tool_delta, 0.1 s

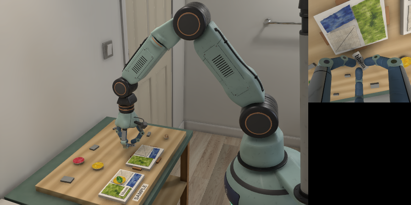R -119 617 1044, -1 100 0, -94 -1 -33, 19, tips 0 -18 132, 18 10 133, -13 6 132. Base. Camera 683, -1 39 92, 100 3 0

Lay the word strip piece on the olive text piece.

R518490500500501536485t500501500i495498497m503500499 B500500500
